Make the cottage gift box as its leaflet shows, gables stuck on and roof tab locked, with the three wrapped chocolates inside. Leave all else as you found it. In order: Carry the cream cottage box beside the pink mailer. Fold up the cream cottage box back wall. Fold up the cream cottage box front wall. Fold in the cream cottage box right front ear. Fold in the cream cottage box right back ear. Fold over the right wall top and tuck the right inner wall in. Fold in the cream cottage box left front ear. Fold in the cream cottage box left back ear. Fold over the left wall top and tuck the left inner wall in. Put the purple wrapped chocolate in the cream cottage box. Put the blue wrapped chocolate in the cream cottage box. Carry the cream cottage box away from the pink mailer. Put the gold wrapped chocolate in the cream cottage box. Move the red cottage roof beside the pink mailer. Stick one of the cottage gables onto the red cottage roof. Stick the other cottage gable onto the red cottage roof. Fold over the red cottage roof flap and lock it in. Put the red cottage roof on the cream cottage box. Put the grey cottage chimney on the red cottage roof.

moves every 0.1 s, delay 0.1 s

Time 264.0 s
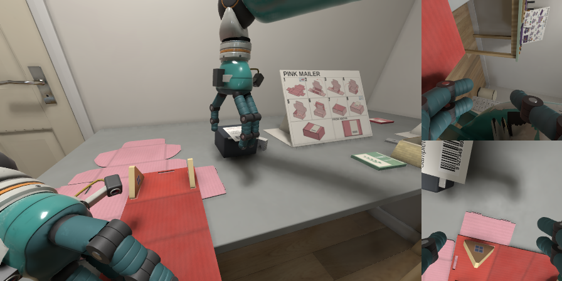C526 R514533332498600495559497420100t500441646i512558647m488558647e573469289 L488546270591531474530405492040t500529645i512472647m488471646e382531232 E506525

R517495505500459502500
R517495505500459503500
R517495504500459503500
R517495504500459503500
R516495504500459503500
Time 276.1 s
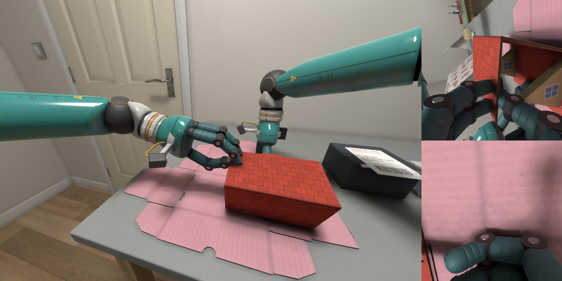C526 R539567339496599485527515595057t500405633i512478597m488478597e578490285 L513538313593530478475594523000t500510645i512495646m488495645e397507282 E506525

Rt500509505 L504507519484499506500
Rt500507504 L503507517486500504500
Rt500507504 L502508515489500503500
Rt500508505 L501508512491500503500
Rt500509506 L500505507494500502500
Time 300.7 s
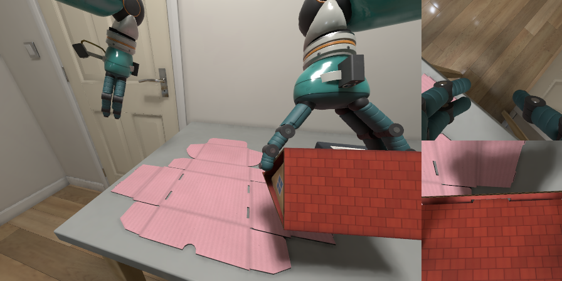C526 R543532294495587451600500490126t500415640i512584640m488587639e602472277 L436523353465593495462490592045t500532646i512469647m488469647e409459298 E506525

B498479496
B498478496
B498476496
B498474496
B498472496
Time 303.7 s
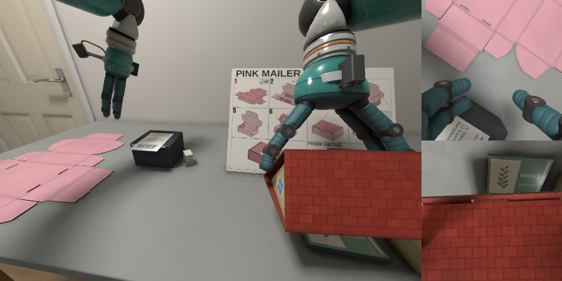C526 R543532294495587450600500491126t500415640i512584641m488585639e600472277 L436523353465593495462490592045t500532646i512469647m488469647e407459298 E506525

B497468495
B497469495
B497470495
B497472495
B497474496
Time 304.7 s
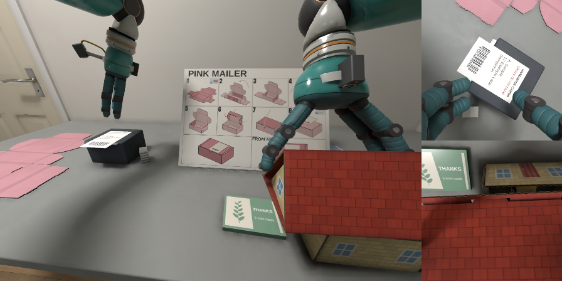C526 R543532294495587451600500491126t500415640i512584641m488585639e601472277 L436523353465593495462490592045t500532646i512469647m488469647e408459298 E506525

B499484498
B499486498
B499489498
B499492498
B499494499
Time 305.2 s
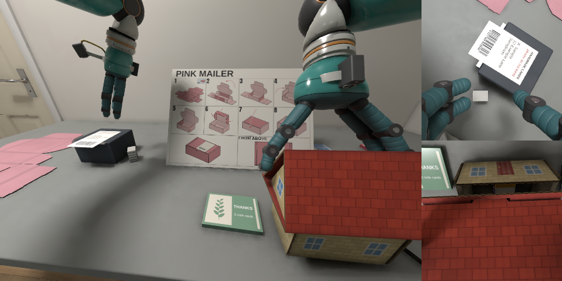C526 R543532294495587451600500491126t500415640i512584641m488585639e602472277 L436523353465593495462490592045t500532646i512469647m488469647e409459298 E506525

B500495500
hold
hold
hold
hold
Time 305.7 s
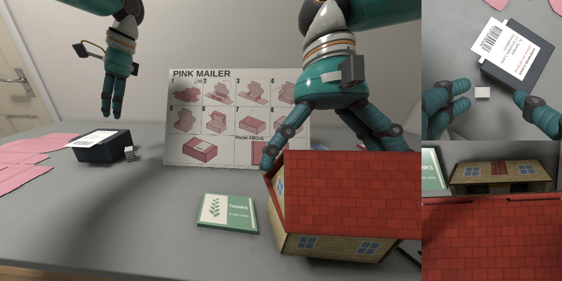C526 R543532294495587450600500491126t500415640i512584641m488585639e602472276 L436523353465593495462490592045t500532646i512469647m488469647e409459297 E506525

hold
hold
L507523501
L512542501
L508533501
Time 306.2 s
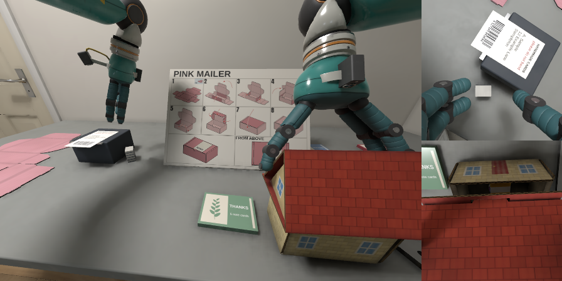C526 R543532294495587451600500491126t500415640i512584641m488585639e602472277 L438530353465593495462491592045t500532646i512469647m488469647e411461298 E506525

L503510501
hold
hold
hold
hold
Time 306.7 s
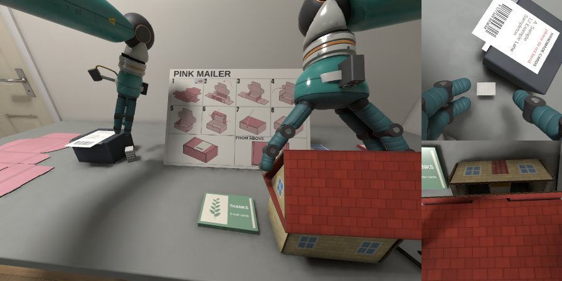C526 R543532294495587451600500491126t500415640i512584641m488585639e602472276 L439535353465593495462490592045t500532646i512469647m488469647e413465299 E506525

L499499501
hold
hold
hold
E492500
E468500
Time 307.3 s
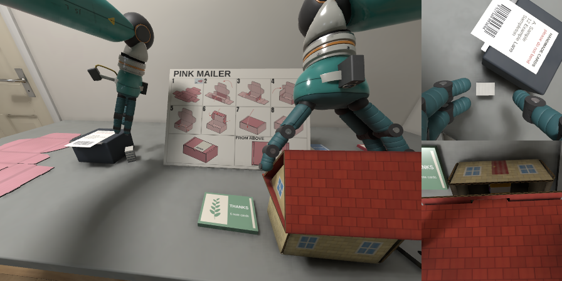C526 R543532294495587451600500491126t500415640i512584641m488585639e602472276 L439535354465593495462490592045t500532646i512469647m488469647e413465299 E506525

E436500
E408500
E396500
E404500
E432500
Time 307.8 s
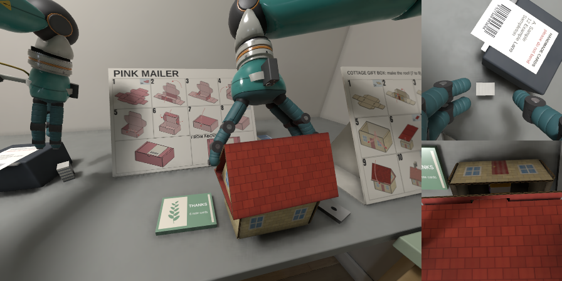C526 R520532305512587452597500525126t500415640i512584641m488585639e582472308 L402535326468593484434490574045t500532646i512469647m488469647e395465266 E487525

hold
hold
Ri500495503m500491505
hold
hold
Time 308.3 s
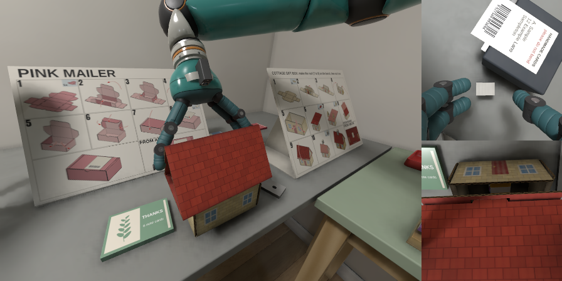C526 R502532307523587456588500547126t500415640i512584641m488586639e562472325 L383535301473593477418490557045t500532646i512469647m488469647e390465241 E473525

hold
R500501501
R503504504500501500500
R505508508
R505510508500501500500
R503509506
R502508503
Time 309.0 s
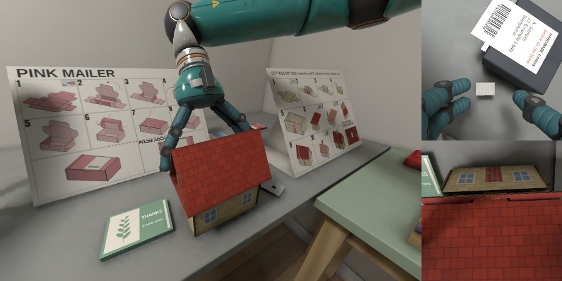C526 R504535310523587456589500546126t500415640i512584641m488586640e563473325 L383535301473593477418490557045t500532646i512469647m488469647e390465241 E473525

R501507501
R500504500
hold
R500500500500501500500
hold
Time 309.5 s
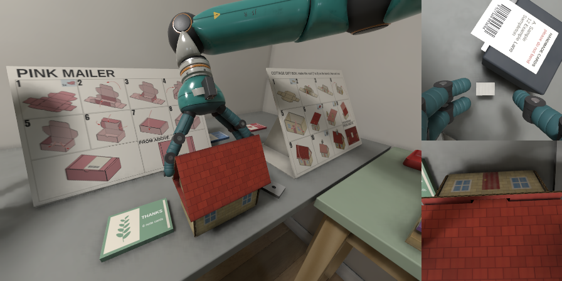C526 R504537311523587456589500546126t500415640i512584641m488586640e563475325 L383535301473593477418490557045t500532646i512469647m488469647e390465241 E473525

hold
hold
R500501500
hold
R500501500
hold
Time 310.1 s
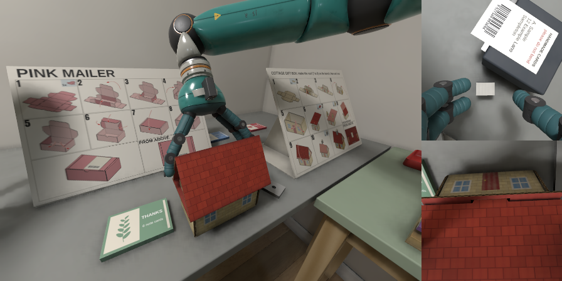C526 R504538311522587455589500545126t500415640i512584641m488586640e564475325 L383535301473593477418490557045t500532646i512469647m488469647e390465241 E473525

Rt500511505i500496502
hold
R500501500
R500502500
hold
hold
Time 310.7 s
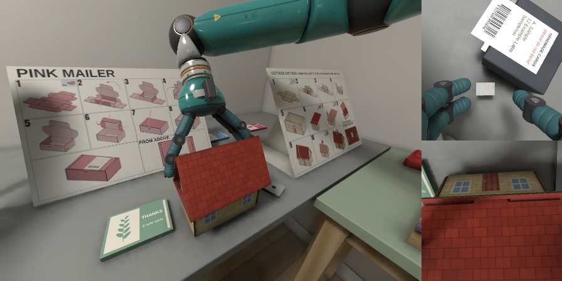C526 R504538311522587455589500545126t500415640i512584641m488586639e564475325 L383535301473593477418490557045t500532646i512469647m488469647e390465241 E473525

Rt500508504i500496501m500492504
Rt500503501i500499500m500497501
Rt500499500i500501500m500501500
Rt500498499i500502499m500502499
Rt500497498i500503498m500503498
Rt500496497i500504497m500504497
Rt500489491i500512491m500511492
Rt500486488i500515489m500513491
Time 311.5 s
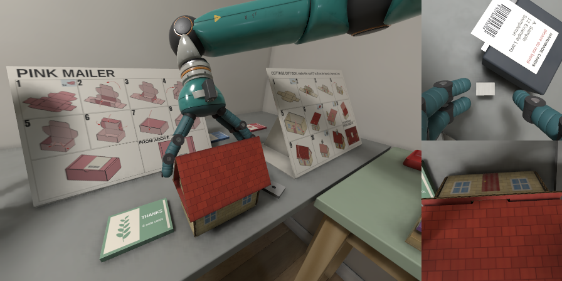C526 R504538311522587455589500545126t500410637i512589638m488591636e564475325 L383535301473593477418490557045t500532646i512469647m488469647e390465241 E473525

hold
Rm500504497
Rt500498498i500503498
hold
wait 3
R499498501
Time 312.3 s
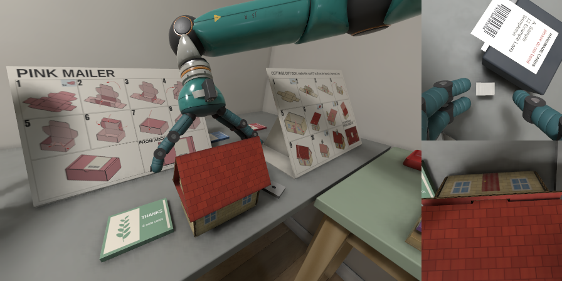C526 R504538311522587455589500545126t500398626i512602629m488602629e563475325 L383535301473593477418490557045t500532646i512469647m488469647e390465241 E473525

R499497502
hold
hold
hold
R498491504 L500510499
R496482509 L500519499500499500500
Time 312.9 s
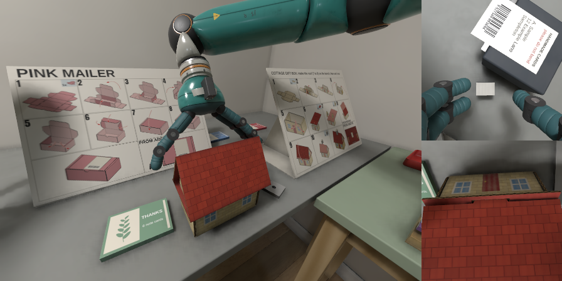C526 R504538311522587455589500545126t500398626i512602629m488602629e563475325 L383535301473593477418490557045t500532646i512469647m488469647e390465241 E473525

R494475511 L500523499
R495472511 L500522499
R499470509 L500521499
R506471506 L500520500
R519476501 L500518500
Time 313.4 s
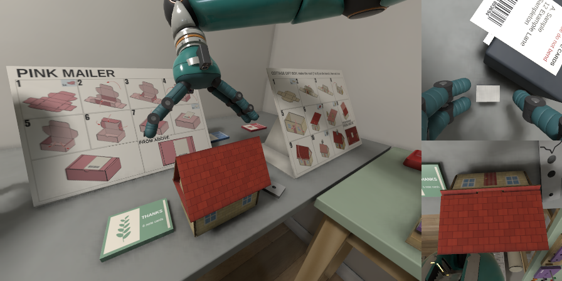C526 R502524317522587455589500545126t500398626i512602629m488602629e561469325 L383546300473593477418490556045t500532646i512469647m488469647e391471242 E473525

R532484496 L500517500
R543491493 L500514500
R549495492 L501511500
R552497491e550489487 L500506500
R553499490
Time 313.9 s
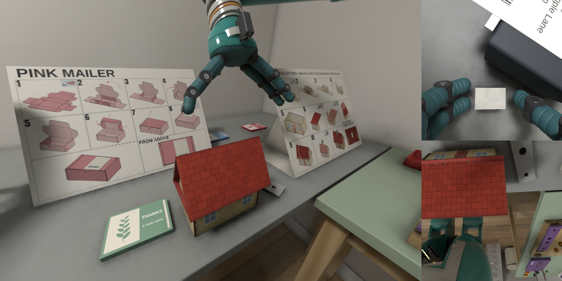C526 R520516314522587456589500545126t500398626i512602629m488602629e580463322 L383555300473593477418490556045t500532646i512469647m488469647e392476243 E473525

R554499490
R554499491
R553499491
R553499491
R554499491
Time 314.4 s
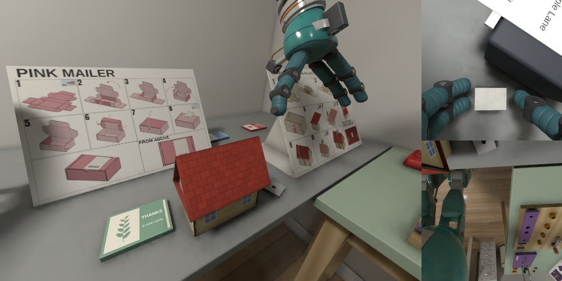C526 R550515309522587456589501545126t500398626i512602629m488602629e607457309 L383555300473593477418490556045t500532646i512469647m488469647e392476243 E473525

R550499491
R531499494
hold
hold
hold
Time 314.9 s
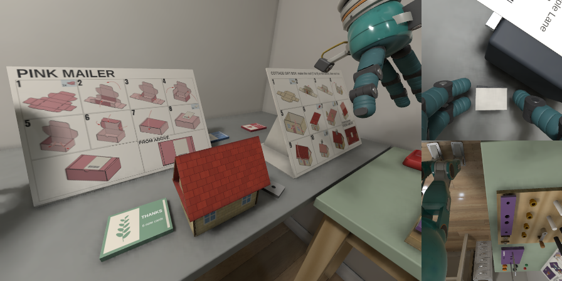C526 R569515305522587455589501545126t500398626i512602629m488602629e620451295 L383555300473593477418490556045t500532646i512469647m488469647e392476243 E473525

hold
hold
hold
L501499500
hold
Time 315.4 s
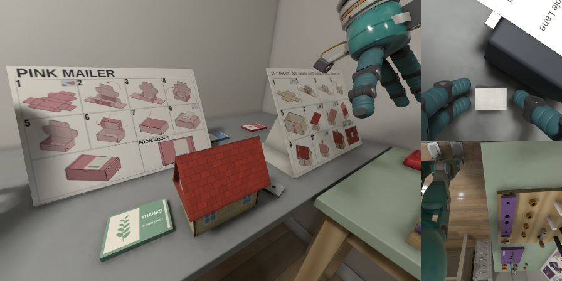C526 R569515305522587455589500545126t500398626i512602629m488602629e620451295 L383555300473593477418490556045t500532646i512469647m488469647e392476243 E473525

hold
hold
Lt500496500i500505500m500504500
Lt500488500i500512500m500512500
Lt500488500i500513500m500512500
Li500508500m500508500
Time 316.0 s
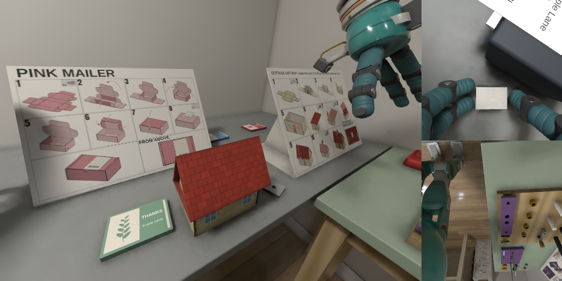C526 R569515305522587455589500545126t500398626i512602629m488602629e620451295 L383555300473593477418490556032t500525646i512476647m488476647e392476243 E473525

Lt500497499i500503499m500502499
Lt500492496i500506497m500505497
Lt500487494i500509496m500509496
hold
Lt500487496i500511497m500510498
hold
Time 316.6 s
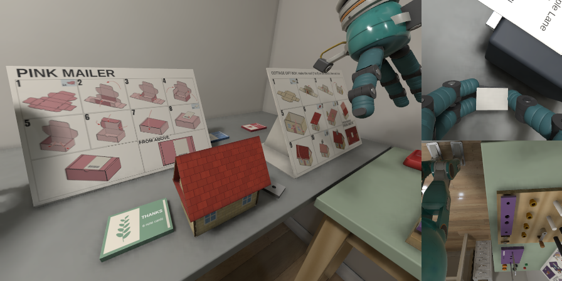C526 R569515305522587455589500545126t500398626i512602629m488602629e620451295 L383555300473593477418490556027t500522645i512478646m488478646e392476243 E473525

hold
L501491500
L502480501
L504471502
L508468502
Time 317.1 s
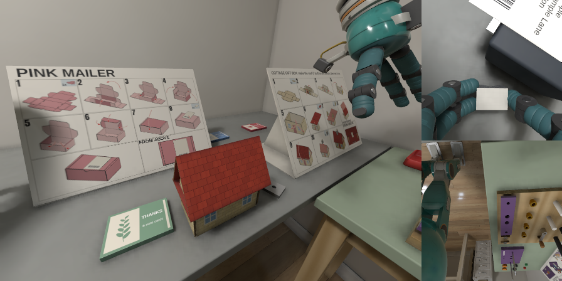C526 R569515305522587455589500545126t500398626i512602629m488602629e620451295 L383551300473593477418490556027t500522645i512478647m488478647e391473242 E473525

L516468503500501500500
L524472503500503500500
L535479503500505500500
L544484503500505500500
L550487502500506499500
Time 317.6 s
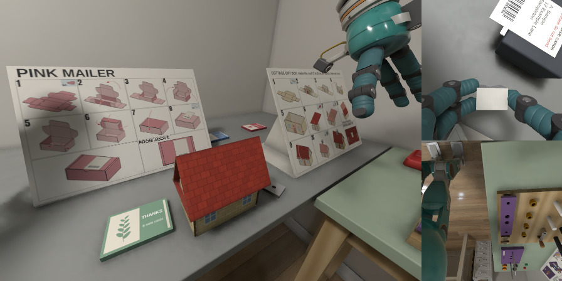C526 R569515305522587455589500545126t500398626i512602629m488602629e620451295 L394535302472594479420490560027t500522645i512478647m488478647e392465243 E473525

L552489503500506499500
L553490503500507500500
L553490503500507500500e520492519
L553490502499506499500
L553490502500506499500
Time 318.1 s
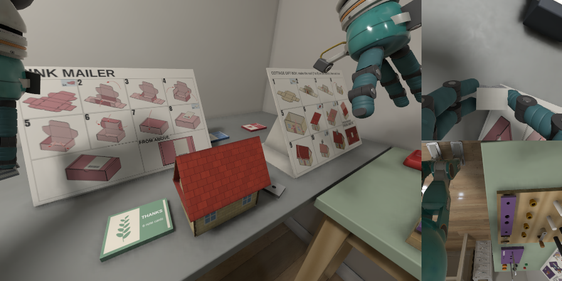C526 R569515305522587455589500545126t500398626i512602629m488602629e620451295 L423529303470594483428490569027t500522645i512478647m488478647e400462251 E473525

L554490503500507499500
L553489503500507500500e532485521
L552489503500507500500e535482520
L553489503500507500500
L553490503500506500500
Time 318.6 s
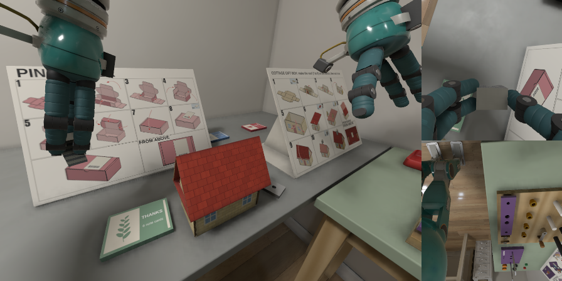C526 R569515305522587455589500545126t500398626i512602629m488602629e620451295 L452523304468594486438490578027t500522645i512478647m488478647e416456262 E473525

L553490502500506500500e541489515
L553490503500507500500e545484512
L553489503500507500500e546488510
L553489503500507499500
L553490503500507499500
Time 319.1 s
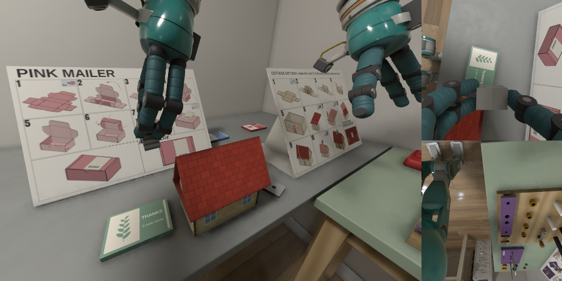C526 R569515305522587455589500545126t500398626i512602629m488602629e620451295 L481517305466594490448490585027t500522645i512478647m488478647e439450269 E473525

L553490503500507500500
L549490502500506501500
L530494501500504500500
L510498500
hold
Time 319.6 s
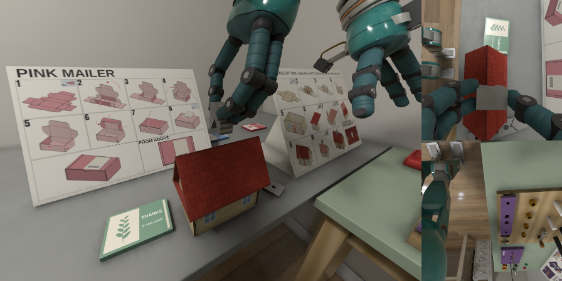C526 R569515305522587455589500545126t500398626i512602629m488602629e620451295 L507512306465593494458490590027t500522645i512478647m488478647e463450270 E473525

hold
hold
R501500500
L500505501500499500500
L500513501500498501500
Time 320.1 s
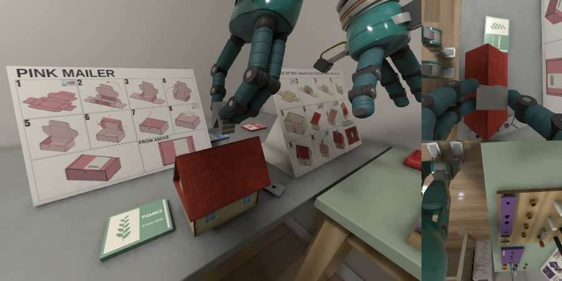C526 R569515305522587455589500545126t500398626i512602629m488602629e620451295 L507512306465594494458490590027t500522645i512478647m488478647e463449270 E473525

L500517501t500488496m500511496
L500517501
L500515500
L500512500
L500509500
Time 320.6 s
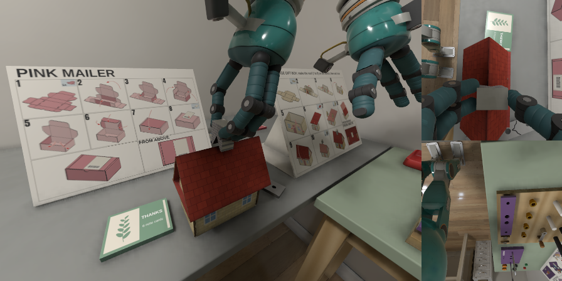C526 R569515305522587455589500545126t500398626i512602629m488602629e620451295 L507520306465593493457490590027t500522645i512478647m488478646e464454271 E473525

L500508500
L500506500
hold
hold
L500502500
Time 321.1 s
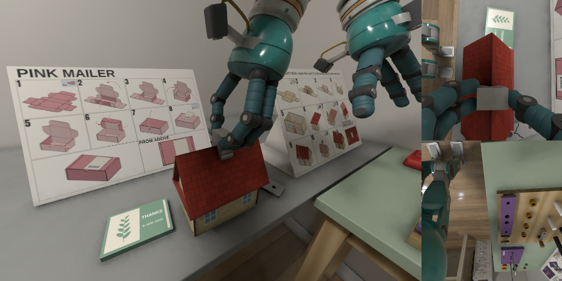C526 R569515305522587455589500545126t500398626i512602629m488602629e620451295 L507523306465593493457490590027t500523645i512479647m488479646e464456271 E473525

L500503500
hold
L500503500
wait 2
Lt500494499i500505499m500505499
Lt500499500i500500501m500500501
Lt500501500i500498500m500498500
Lt500502500i500497500m500497500
Lt500503499i500496499m500496499
Lt500508500i500491500m500492500
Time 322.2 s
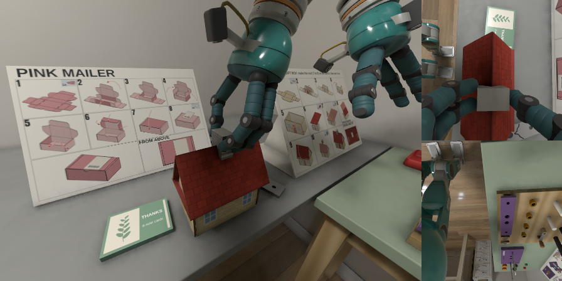C526 R569515305522587455589500545126t500398626i512602629m488602629e620451295 L507524306465593493457490590031t500525645i512477647m488477646e464456271 E473525

Lt500509500i500490500m500491500
hold
hold
hold
L500499500
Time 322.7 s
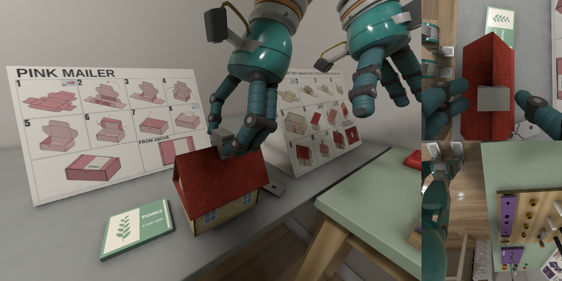C526 R569515305522587455589500545126t500398626i512602629m488602629e620451295 L507524306465593493457490590050t500534645i512466647m488467646e464456271 E473525

L500498500
L500498500
hold
L500499500
hold
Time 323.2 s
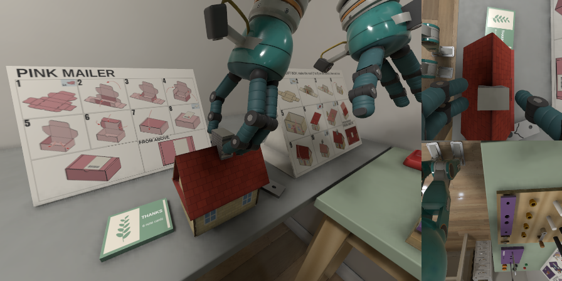C526 R569515305522587455589500545126t500398626i512602629m488602629e620451295 L507523306465593493457490590051t500535645i512466647m488467646e464456271 E473525

hold
L500493500
L500484500
L498476499
L495474497e494479496
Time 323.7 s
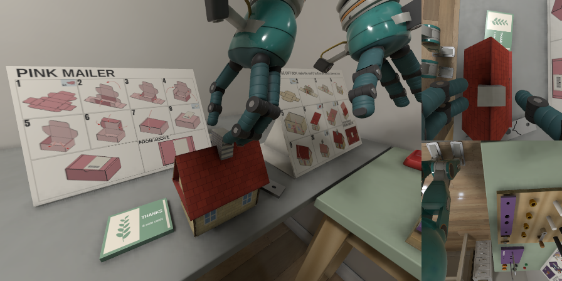C526 R569515305522587455589500545126t500398626i512602629m488602629e620451295 L507519306465593493457490590051t500535645i512466647m488467646e464454271 E473525

L488474493e487473495
L480477489e477476495
L469483484500499500500
L463490481
L474496487
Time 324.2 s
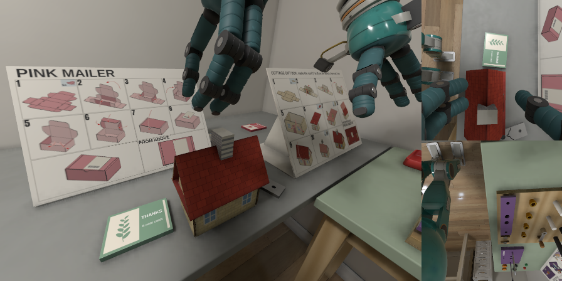C526 R569515305522587455589500545126t500398626i512602629m488602629e620451295 L496507300465593494456489589051t500535645i512466647m488467646e453442269 E473525

L491499495
hold
hold
hold
hold
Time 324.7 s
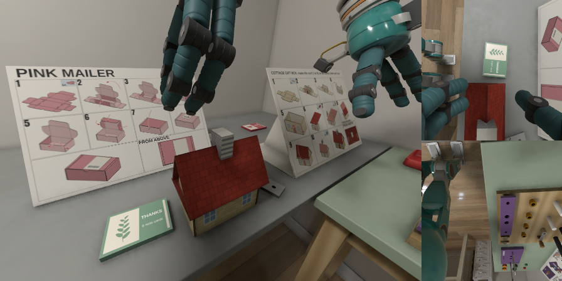C526 R569515305522587455589500545126t500398626i512602629m488602629e620451295 L491506298465593493456490589051t500535645i512466647m488467646e446440267 E473525

hold
L500500501
hold
hold
hold
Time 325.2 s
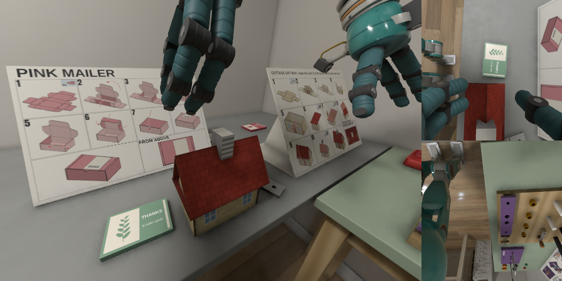C526 R569515305522587455589500545126t500398626i512602629m488602629e620451295 L491506298465593493456490589051t500535645i512466647m488467646e446440268 E473525

hold
hold
hold
hold
hold
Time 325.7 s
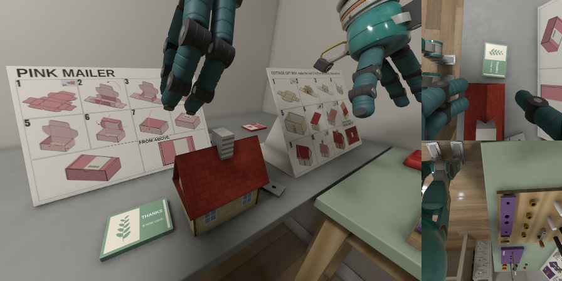C526 R569515305522587455589500545126t500398626i512602629m488602629e620451295 L491506298465593493456490589051t500535645i512466647m488467646e446440268 E473525

done
